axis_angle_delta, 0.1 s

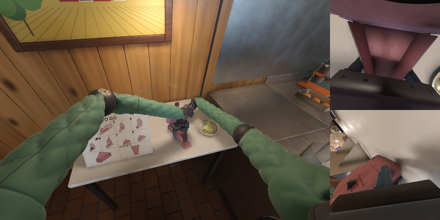R 853 -252 47, -48 71 -51, -2 -59 -81, 0. L 750 -223 12, -1 0 -100, 16 -99 0, 87. Base. Camera 152 -18 820, 73 -11 -67, -15 -99 0

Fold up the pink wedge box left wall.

right position: -0.7 -0.2 0.0; rotation: -0.12 0.78 0.61 0.3
left position: 0.2 0.1 -0.2; rotation: 0.10 -0.14 0.99 0.6; gripper: 7.7
base: 0.0 0.0 0.0
